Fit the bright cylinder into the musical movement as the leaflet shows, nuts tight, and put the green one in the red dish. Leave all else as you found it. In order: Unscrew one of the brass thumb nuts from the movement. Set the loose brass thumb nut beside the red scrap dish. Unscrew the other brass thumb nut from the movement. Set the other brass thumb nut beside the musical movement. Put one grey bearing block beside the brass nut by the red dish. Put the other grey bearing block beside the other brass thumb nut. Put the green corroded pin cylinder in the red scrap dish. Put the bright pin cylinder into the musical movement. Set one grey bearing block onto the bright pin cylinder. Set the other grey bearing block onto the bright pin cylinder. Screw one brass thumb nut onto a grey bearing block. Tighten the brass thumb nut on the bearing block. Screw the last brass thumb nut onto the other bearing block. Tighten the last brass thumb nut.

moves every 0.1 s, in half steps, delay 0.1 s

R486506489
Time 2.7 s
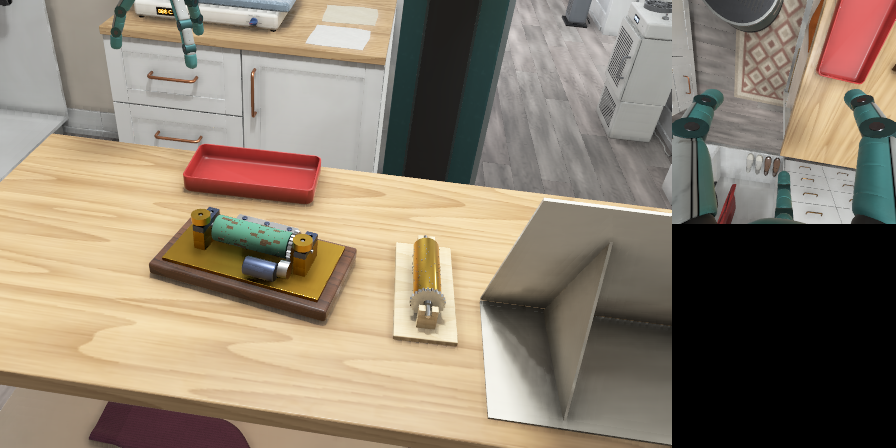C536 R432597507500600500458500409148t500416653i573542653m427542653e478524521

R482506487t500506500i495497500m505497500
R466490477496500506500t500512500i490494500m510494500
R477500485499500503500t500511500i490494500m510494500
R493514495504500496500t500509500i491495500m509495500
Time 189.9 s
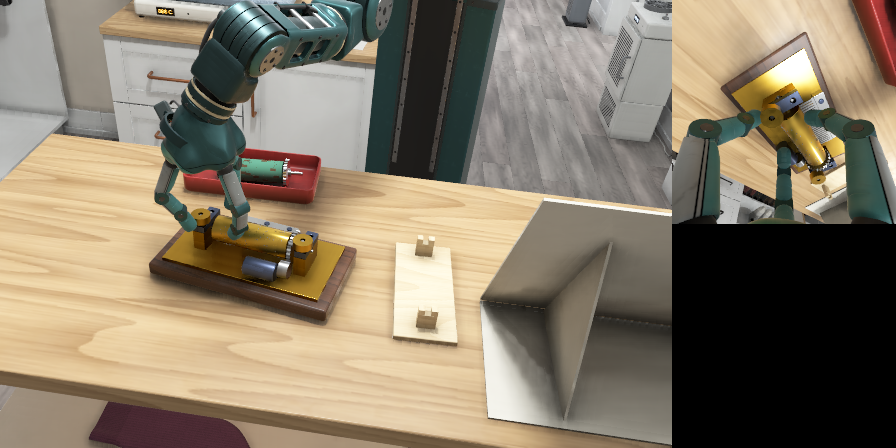C536 R464621421510600502597490520058t500460653i531518652m469518653e508571481

R495504518t500508499
R452506470
R475506434t500501500
R524506430
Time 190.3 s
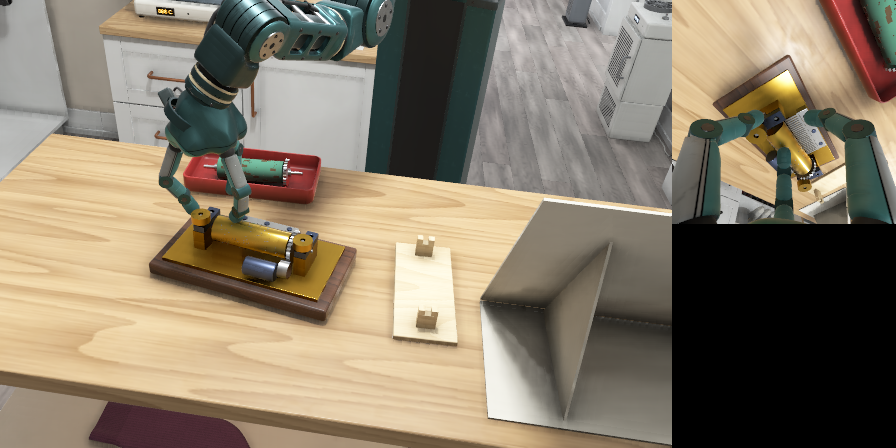C536 R461621425510599502597489520055t500465652i531518652m469518653e506570481

R526502481
R503498543
R511498573
R528502567
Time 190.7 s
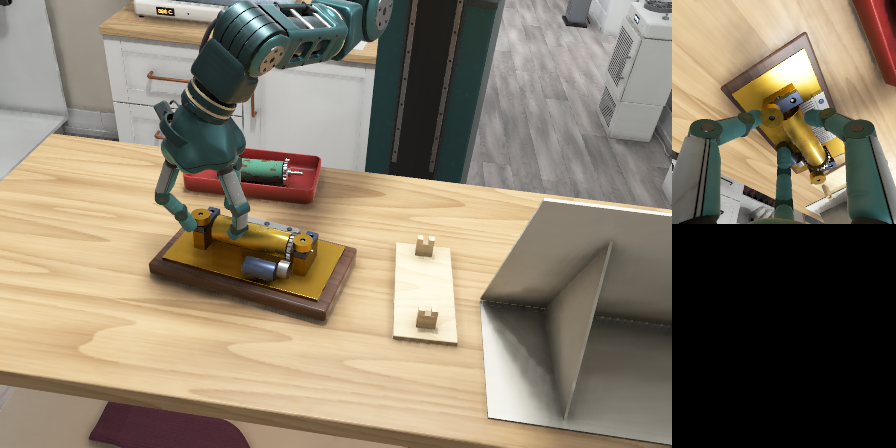C536 R464621421510600502597490521058t500460653i531518652m469518653e508571481

R496504520t500508499
R452506470
R472506434t500501500
R520506428
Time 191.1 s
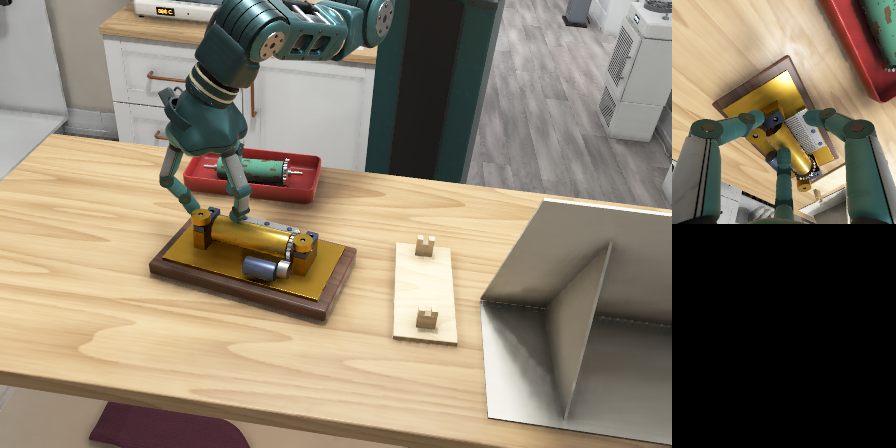C536 R461621425510599502597489520055t500465653i531518652m469518653e506570481

R523502480t500499500
R503498543
R511500573
R529502564
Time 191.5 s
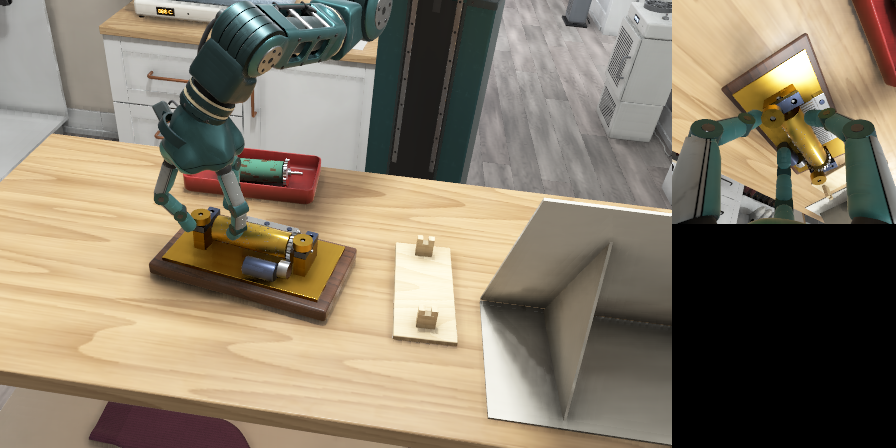C536 R463621423510600502597490520059t500459653i531518652m469518653e508574484

R495504518t500507499
R450506471t500504499
R472506434t500501500
R523506429
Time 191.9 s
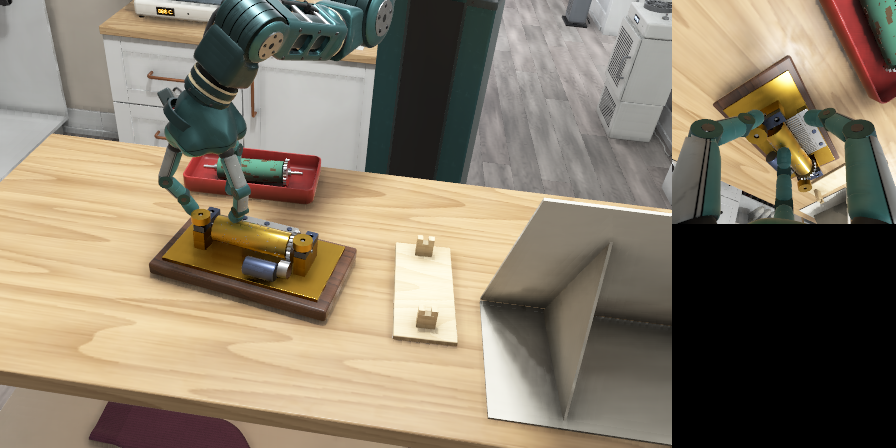C536 R460621425510599502597489520055t500465652i531518652m469518653e505569481

R526502481
R503498543
R511498573
R529502564t500503499
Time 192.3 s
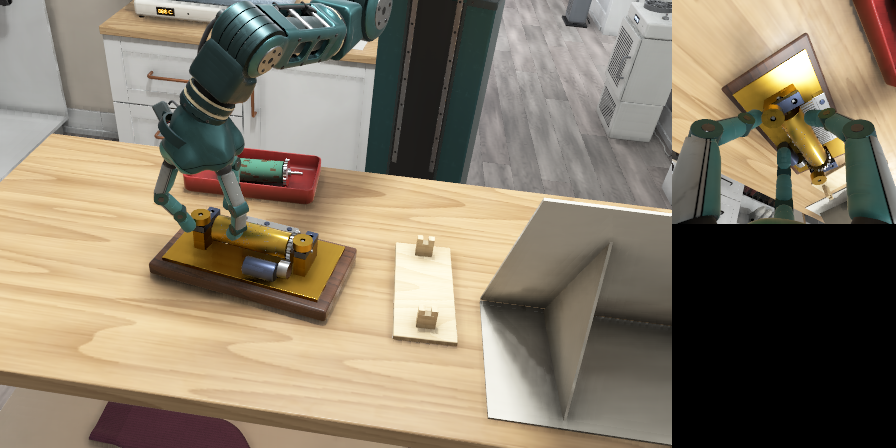C536 R463621423509600502597490520059t500459654i531518652m469518653e508574484

R495504518t500507498
R446506475t500503499
R445506469
R475506485t500499500
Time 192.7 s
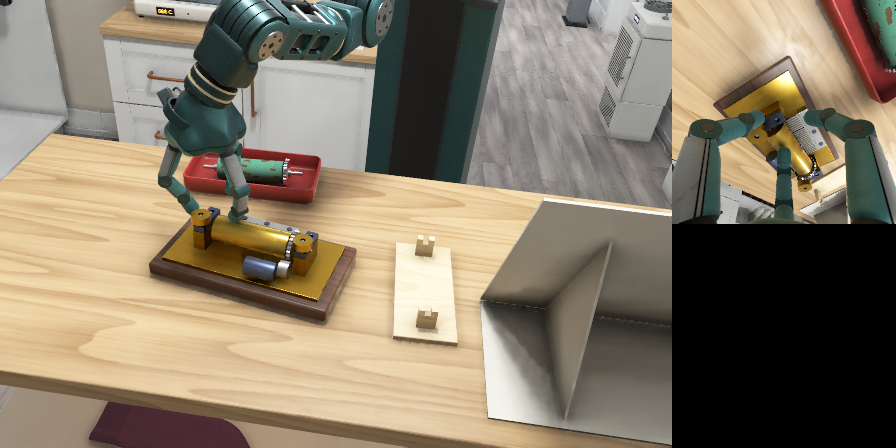C536 R461621427510599502597490520055t500465652i531518652m469518653e507573484

hold
hold
hold
hold
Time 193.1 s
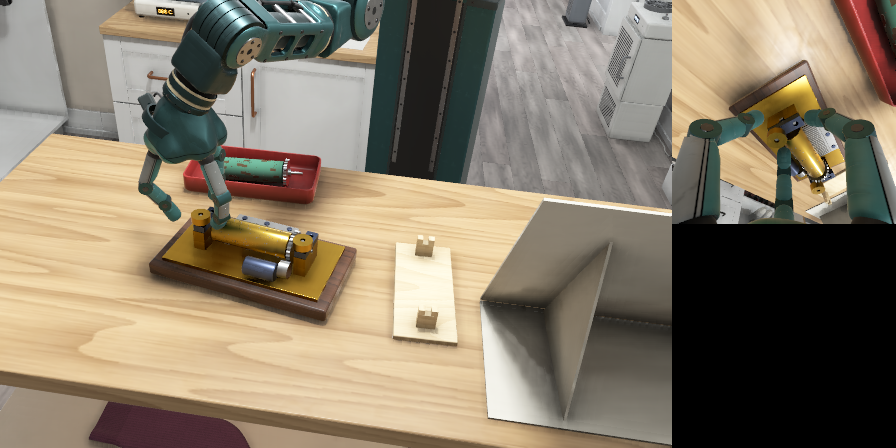C536 R458621425510599502597489520056t500464652i531518652m469518653e505571483

R498504496
R498502496
hold
hold
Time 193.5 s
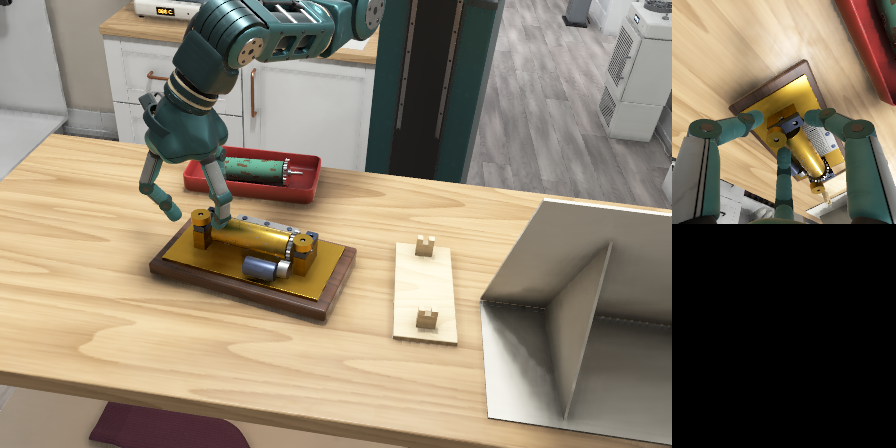C536 R458621424510599502597489520056t500464652i531518652m469518653e505570482

hold
hold
R502502486496500511500t500504500i496498500m505497500
R503502474494492521500
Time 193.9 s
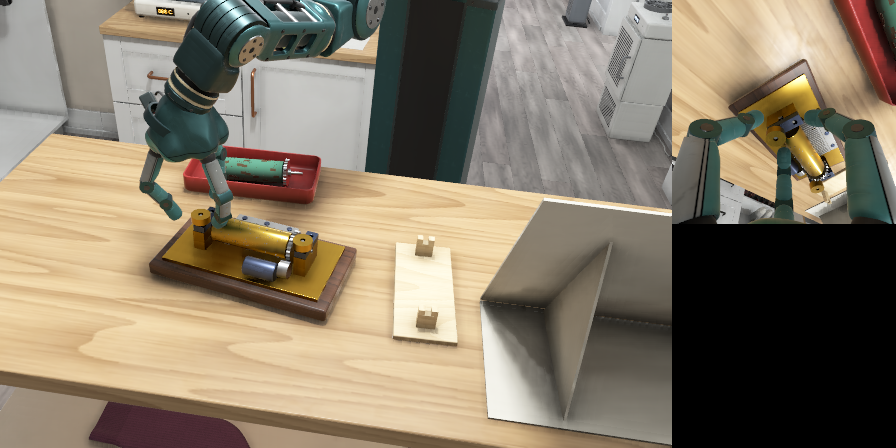C536 R458621425510599502597490520056t500464652i531518652m469518653e505570482

R506504479494456516500t500504500i496498500m505497500
R503502492498424505500t500504500i496498500
R498502501499440503500t500508497i489494496m512493495
R496500500498474501500t500501500i499499500m501500500
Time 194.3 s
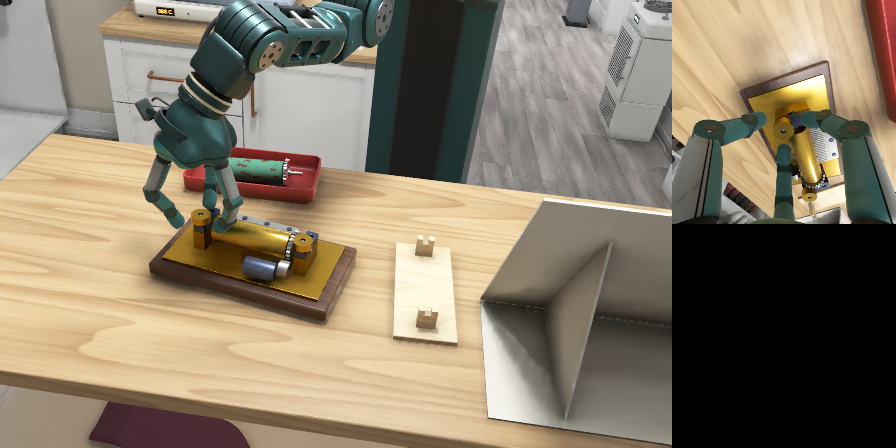C536 R459621421500600501585500553044t500470652i526515652m474515653e508575486

Rt500506499i492495497m509495497
Rt500498502i504502502m495503502
Rt500499501i501500501m500500501
Rt500502501i500500502m501499502
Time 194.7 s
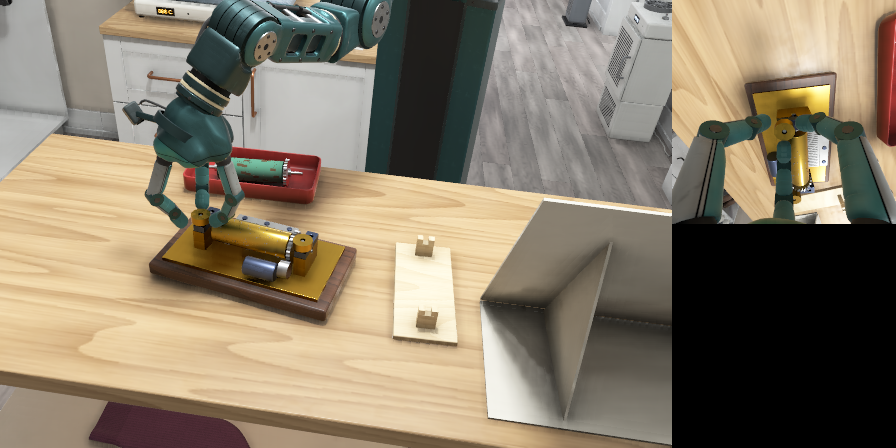C536 R458621421500600500582500557032t500474651i521512650m481511651e507575486

Rm503499501
Rt500504500i497498500m504498500
Rt500504500i496498500m505497500
Rt500504500i496498500
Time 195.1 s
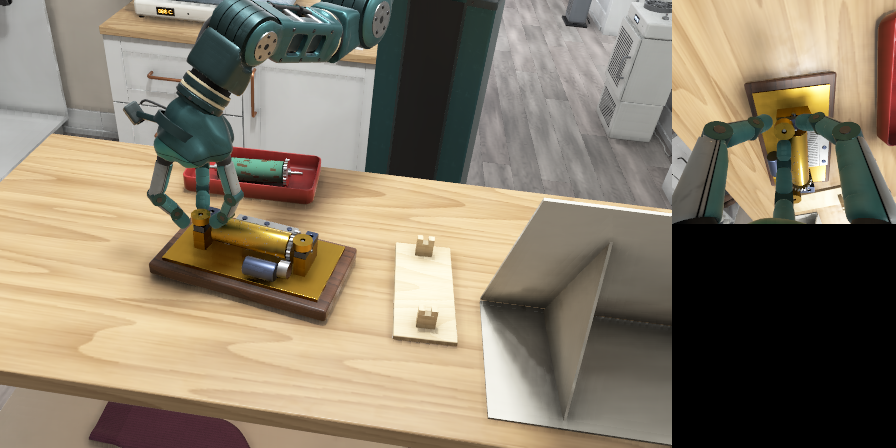C536 R458621421500600500582500557030t500476652i521512652m481511652e507575486

Rt500504500i496498500m504498500
Rt500504500i496498500
Rt500504501i500500499m500500499
Rt500505498i492496496m508495496
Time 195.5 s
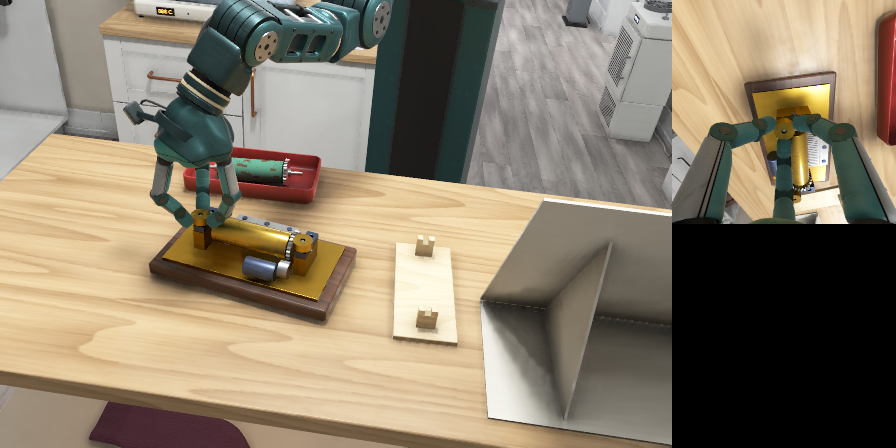C536 R458621421500600500582500557023t500481653i518510653m484509653e507575486

Rt500517491i477487486m524486485
Rt500527482i465480473m536479471
R500502500500504500500t500530479i462478468m538478466
R500502500500530500500t500530480i463479469m537479467
R500502500500556500500i464479470
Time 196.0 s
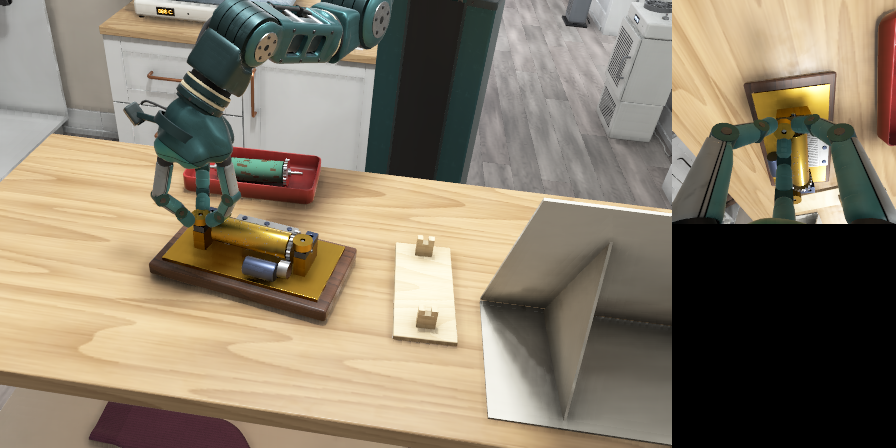C536 R459621421500600500584500554018t500482651i515509651m486508652e508574486

R500500500500570500500m537479468
R500500500500574500500
R500500500501574502500
R500500500501568502500
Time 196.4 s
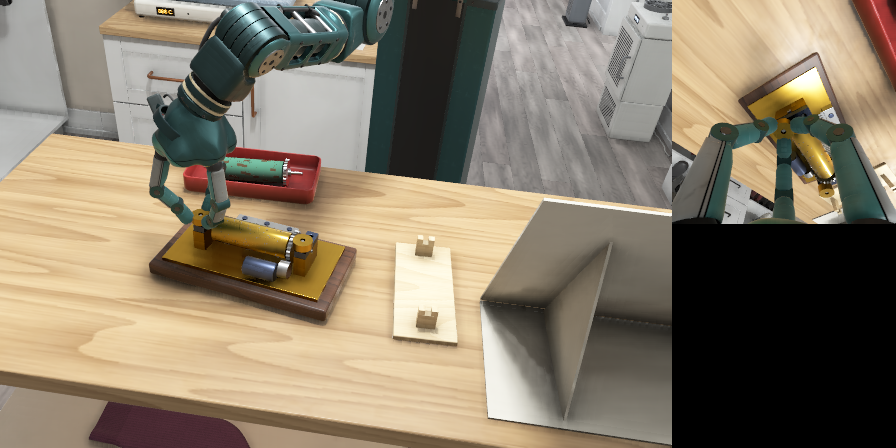C536 R459621421500600500600500507018t500482651i515509651m487508651e508569479

R498500501500544500500
R498500501500518500500
R499500503
hold
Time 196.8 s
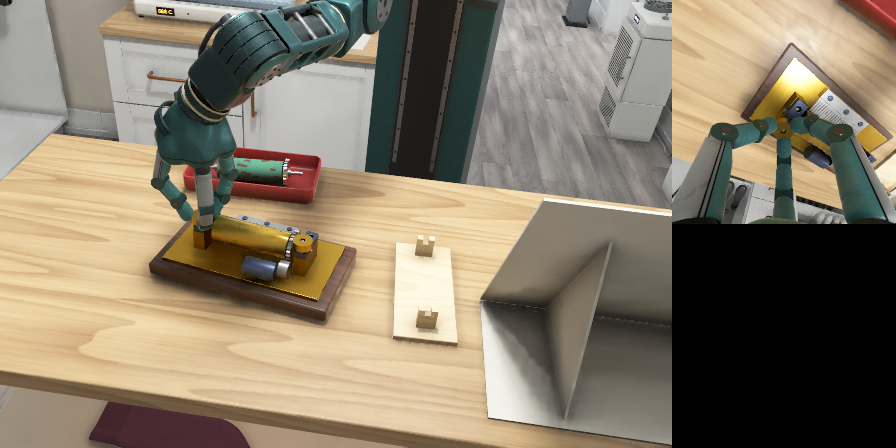C536 R459621421500600500598500481017t500482651i515509651m487508651e507566476

hold
Rt500524486i472484480m528483479
Rt500509496i490494495m511494494
Rt500499500i500500501m499500500
Rt500499500i501501500
Rt500499500i501501500m499501500
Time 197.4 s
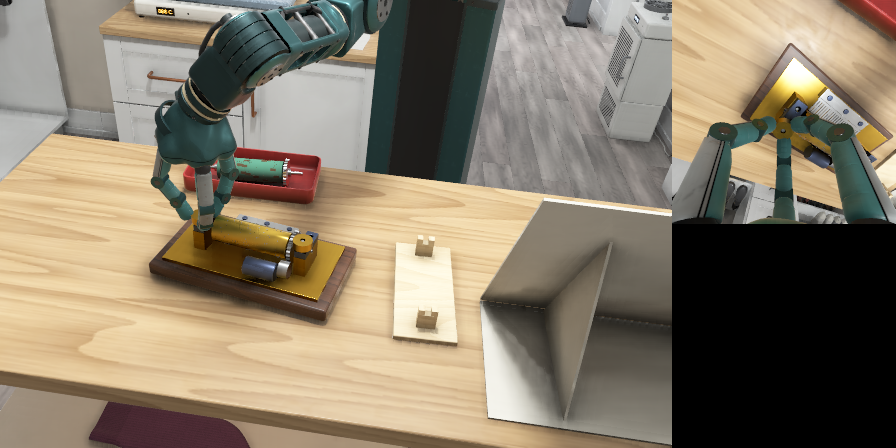C536 R459621421500600500598500481022t500479652i516509652m484509652e507566476

Rt500498499i502501499m499500499
hold
hold
R499502498500494500500t500501500
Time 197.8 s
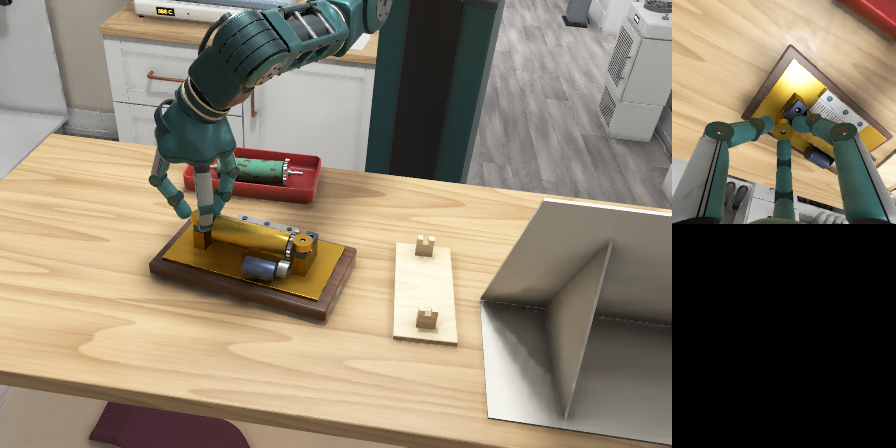C536 R458621421500600500598500481026t500478651i518510651m483510652e507566476

R500502500502456499500m501499499
R500504500501414497500
R499504503499394498500
R498500501498398501500
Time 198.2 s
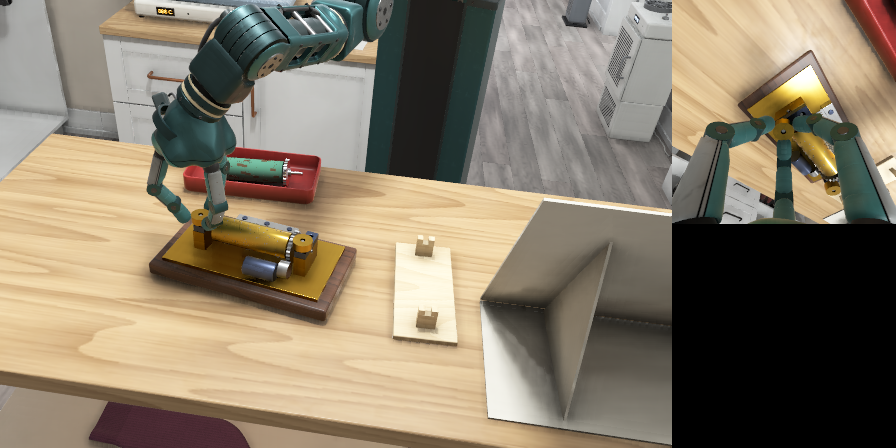C536 R458621421501600501598499521025t500479651i518511651m484509651e507570480

R498500501498434501500
R498502501498474501500m501500500
hold
hold
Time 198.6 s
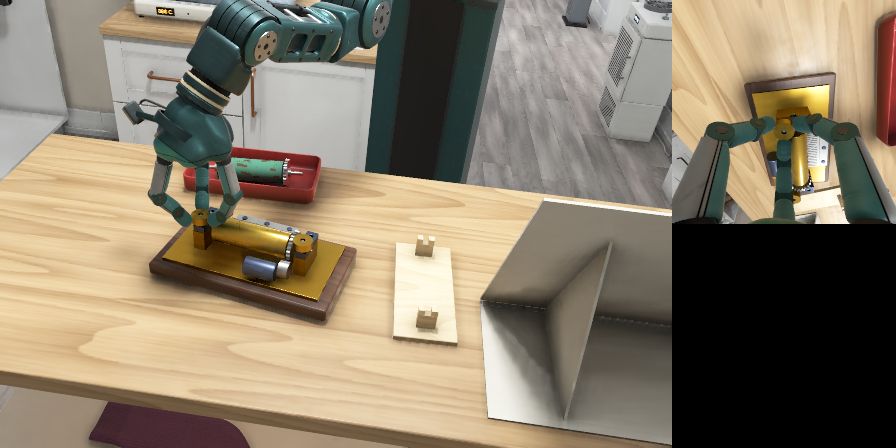C536 R458621421500600500582500557025t500479651i518511651m483510651e507575487

R500502500m502499500
hold
hold
Rm502499500
R499502503
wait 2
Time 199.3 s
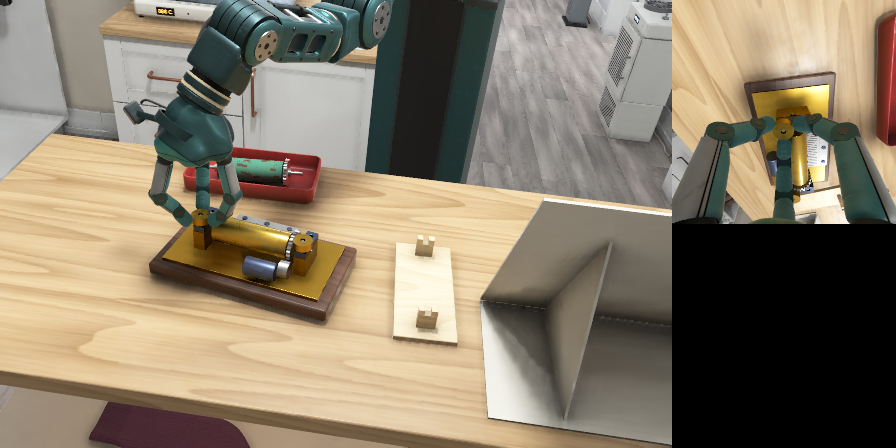C536 R458621421500600500582500557025t500479651i518511651m483510652e507575487

Rm502499499
Rt500502501i498499501m501500500
hold
Rt500503501
Rt500498500i497498500m500500499
Ri496498500
hold
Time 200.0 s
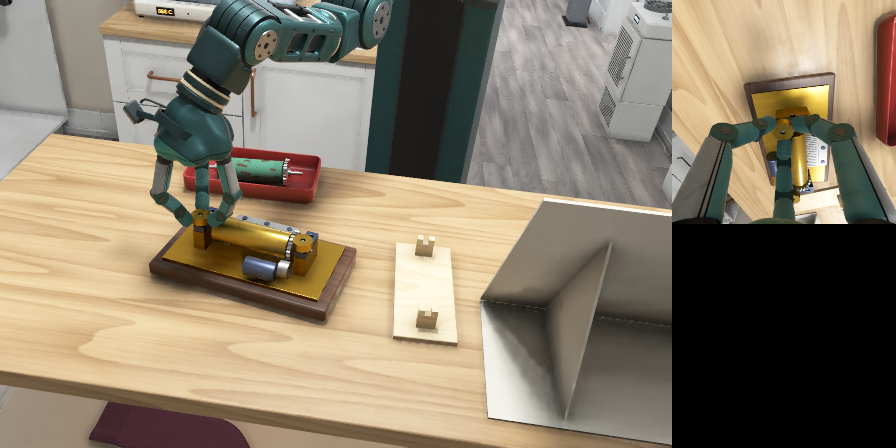C536 R458621421500600500582500557023t500479653i516509652m482510652e507575487

Rt500508497i493496496m509495496
Rt500521491i478487485m524486486
Rt500530483i468481473m534480474
Rt500523488i474485481m528484481
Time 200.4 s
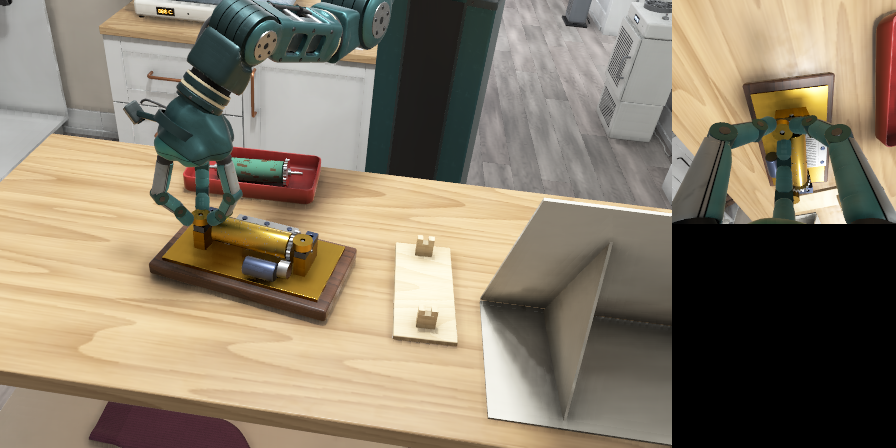C536 R458621422500600500582500557018t500481652i513508651m485509651e508575487

R499502498500516500500t500524487i473484480m529484480
R499500498500544500500t500523488i475485482m527485482
R499500498500566500500t500526485i471484478m530483478
R499502498500574500500t500529483i469482474m533481474
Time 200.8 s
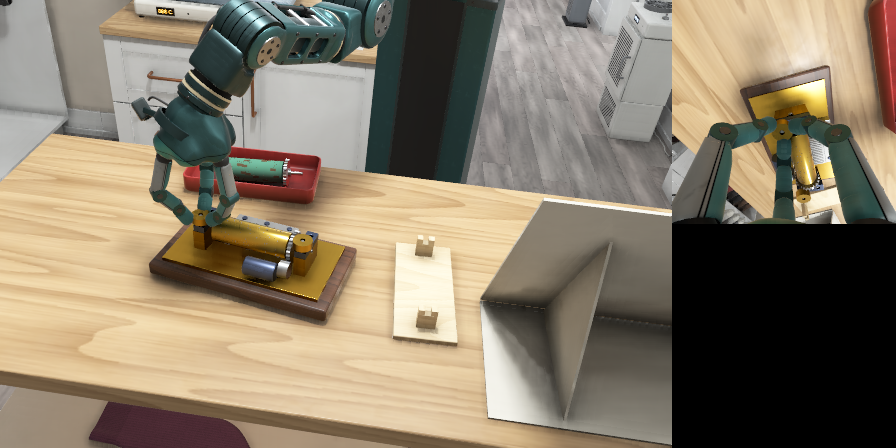C536 R459621422500600500594500534018t500481652i513508651m485509651e508573484

R499502498500576500500t500532480i466480470m536479469
R497502499500576500500
R497500499503560501500
R498500501503534501500m536480470
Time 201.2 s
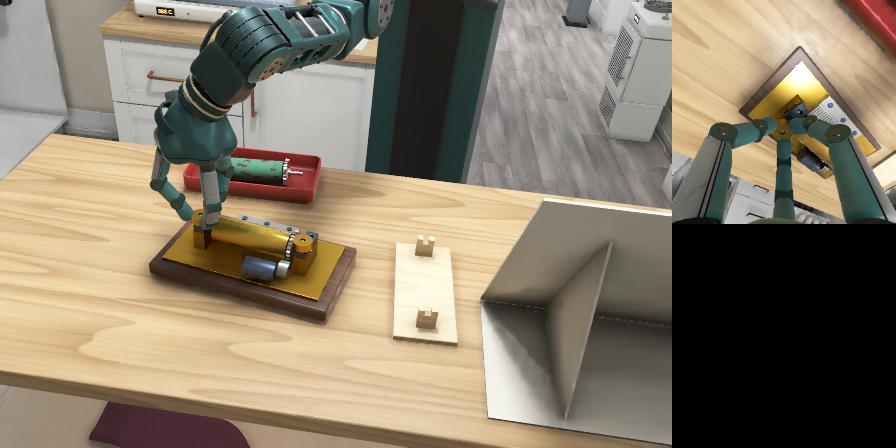C536 R458621421500600500599500486018t500483651i515509651m485508651e507567477

hold
Rt500528481m535480470
hold
Rt500515492i479488488m520489488
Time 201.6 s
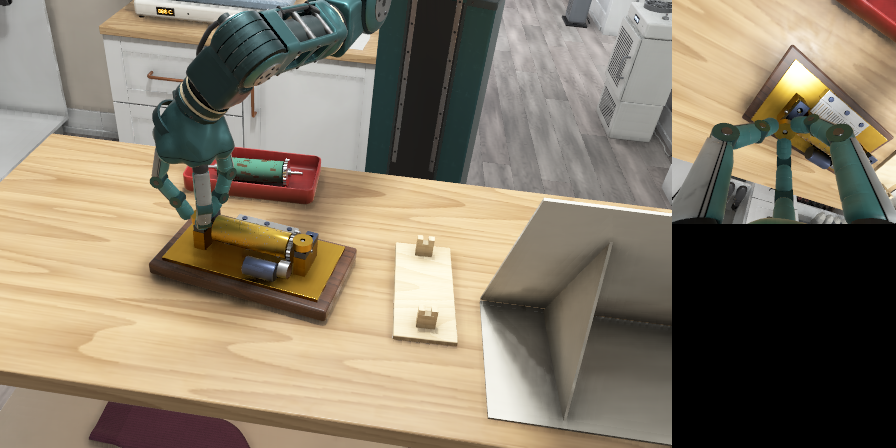C536 R458621421500600500598500481018t500484651i516509652m485508651e507566476

Rt500501500i499500500m501500500
Rt500499500i501500500m499500500
Rt500499500i501501500m499501500
R503488501t500499499i501501499m500500499
R501466502t500499499i502501500m499500499
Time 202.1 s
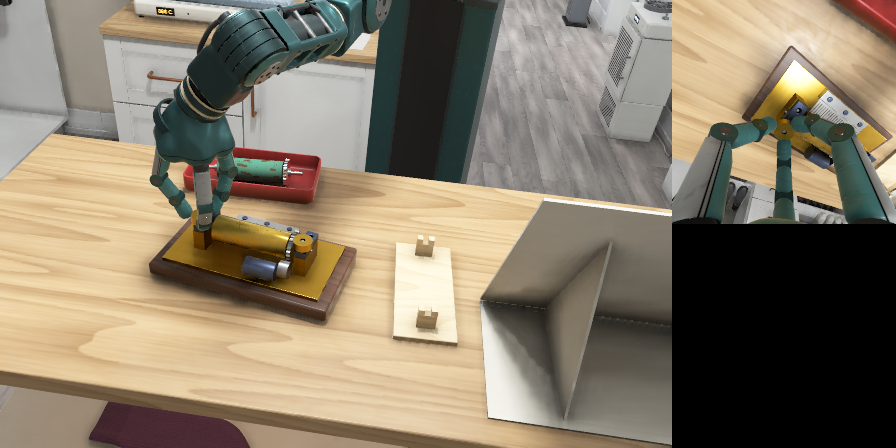C536 R458621421500600500598500481023t500480652i517510652m483510652e507566476

R505442506t500491500i508505501m493504500
R511426517t500485501i513507501m487507501
R517418525t500481501i516509500m484509501
R521414530t500481501i517510500m483510501
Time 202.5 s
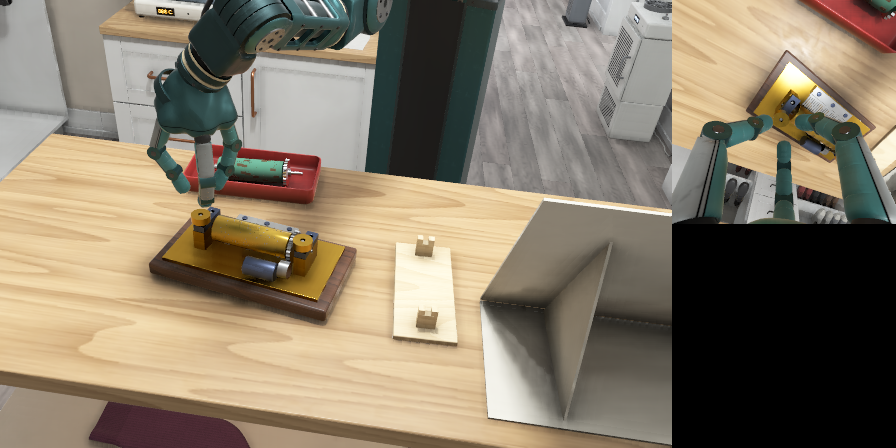C536 R460607424499600500598500480043t500470652i526515653m475515652e507567477

R521422530t500481500i517510500m483510500
R516440523t500486500i513508500m486508500
R510464515
hold
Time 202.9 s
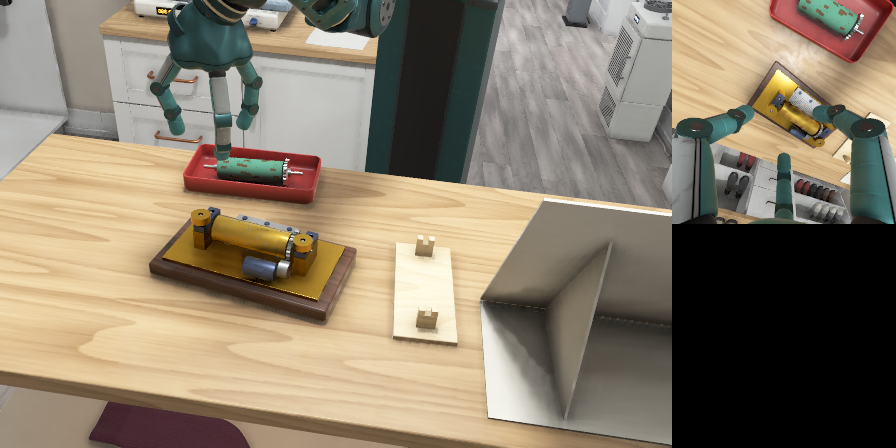C536 R464593429499600500598501480082t500450652i542524653m458524653e508568477

R500498500
hold
hold
hold
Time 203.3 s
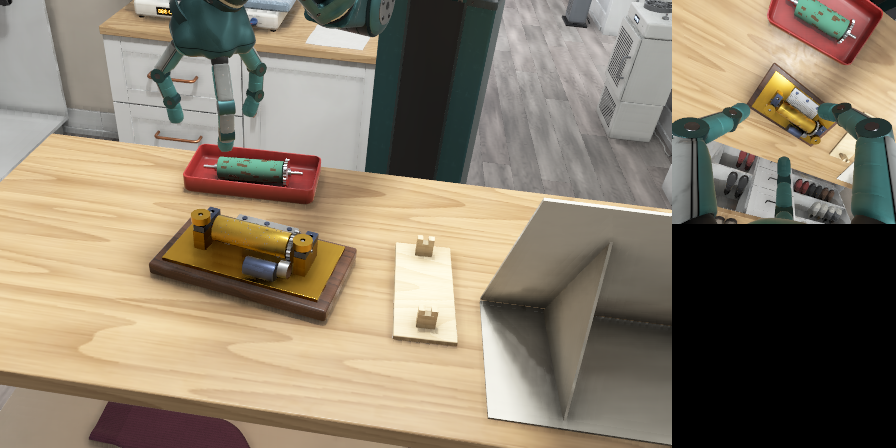C536 R464591429500600500598500480090t500447652i546526652m454527652e508567477

hold
hold
hold
hold
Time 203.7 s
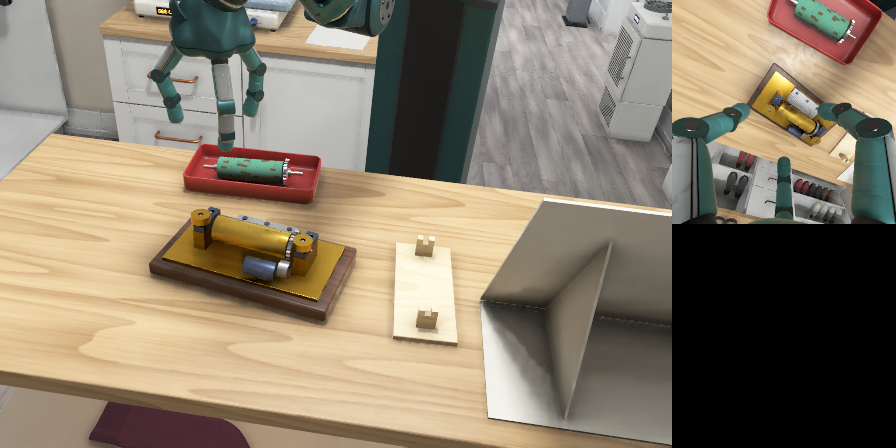C536 R464591430500600500598500480090t500447652i546526652m454527652e508567477

hold
hold
hold
hold
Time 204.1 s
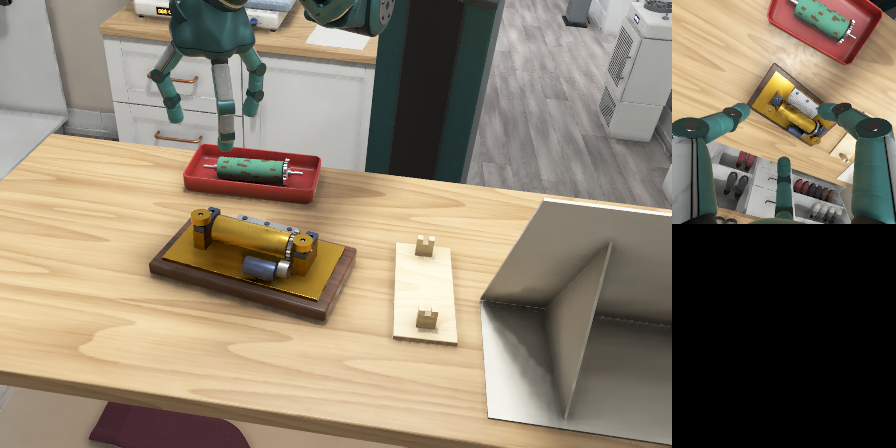C536 R464591429500600500598500480090t500447652i546526652m454527652e508567477

done
